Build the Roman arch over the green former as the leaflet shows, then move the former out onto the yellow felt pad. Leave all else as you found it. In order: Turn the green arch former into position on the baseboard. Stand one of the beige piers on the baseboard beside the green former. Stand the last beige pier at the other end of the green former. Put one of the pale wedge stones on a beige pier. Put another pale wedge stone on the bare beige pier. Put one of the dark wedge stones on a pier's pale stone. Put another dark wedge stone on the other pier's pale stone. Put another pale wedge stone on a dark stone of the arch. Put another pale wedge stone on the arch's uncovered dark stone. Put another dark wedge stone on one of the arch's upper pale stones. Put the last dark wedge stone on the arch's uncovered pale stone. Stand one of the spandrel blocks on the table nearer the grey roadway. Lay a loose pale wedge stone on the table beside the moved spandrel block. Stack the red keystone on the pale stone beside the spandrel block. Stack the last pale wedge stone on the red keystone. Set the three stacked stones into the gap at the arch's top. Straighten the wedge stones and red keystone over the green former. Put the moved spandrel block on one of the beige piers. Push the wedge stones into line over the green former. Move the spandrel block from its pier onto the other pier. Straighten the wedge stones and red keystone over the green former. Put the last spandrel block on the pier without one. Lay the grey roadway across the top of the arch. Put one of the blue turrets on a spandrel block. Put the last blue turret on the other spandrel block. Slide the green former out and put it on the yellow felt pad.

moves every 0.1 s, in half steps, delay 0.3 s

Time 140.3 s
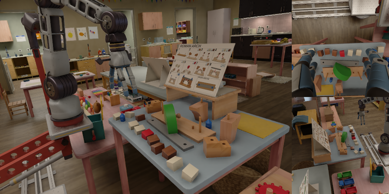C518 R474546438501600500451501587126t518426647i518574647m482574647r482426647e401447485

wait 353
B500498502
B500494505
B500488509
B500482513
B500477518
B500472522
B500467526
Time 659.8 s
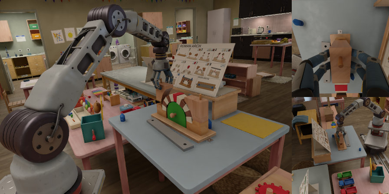C518 R519567508500600501586500551041t519472646i518529646m482529646r482472646e469484430

hold
hold
hold
hold
hold
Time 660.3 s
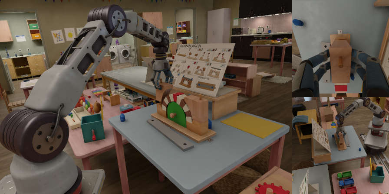C518 R519567508500600501586500551041t519472646i518529646m482529646r482472646e469484430

hold
hold
hold
hold
R501504498502500501500
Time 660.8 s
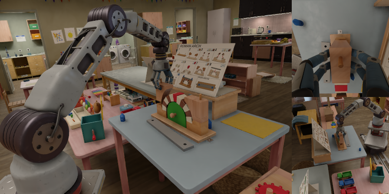C518 R519567508500600501586500551041t519472646i518529646m482529646r482472646e469484430

R499508498502498501500
R499512498
R500514500
R500518500
R500520500
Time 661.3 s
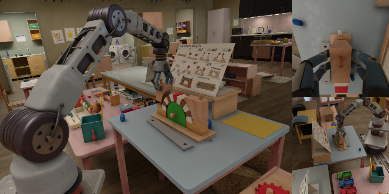C518 R519569508500600502585499552041t519472646i518529646m482529646r482472646e469484430

R500516500
R500512500
hold
hold
hold
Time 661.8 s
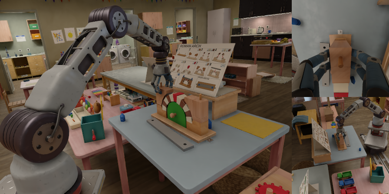C518 R519573508500600502585499552041t519472646i518529646m482529646r482472646e469485431

hold
hold
hold
hold
hold
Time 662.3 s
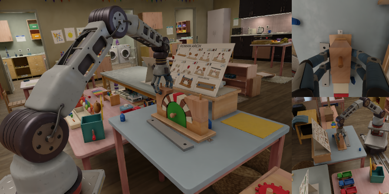C518 R519573508500600502586499552041t519472646i518529646m482529646r482472646e469485431

hold
hold
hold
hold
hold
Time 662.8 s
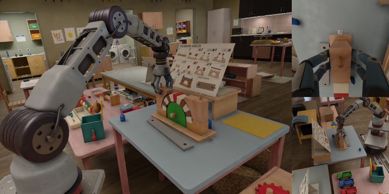C518 R519573508500600502586499552041t519472646i518529646m482529646r482472646e469485431

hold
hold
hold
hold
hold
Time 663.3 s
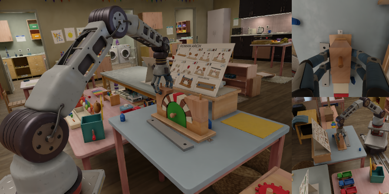C518 R519573508500600502586499552041t519472646i518529646m482529646r482472646e469485431

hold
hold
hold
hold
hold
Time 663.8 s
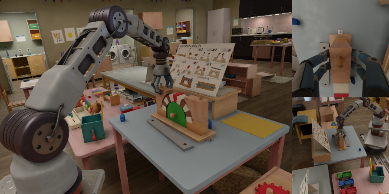C518 R519573508500600502586499552041t519472646i518529646m482529646r482472646e469485431

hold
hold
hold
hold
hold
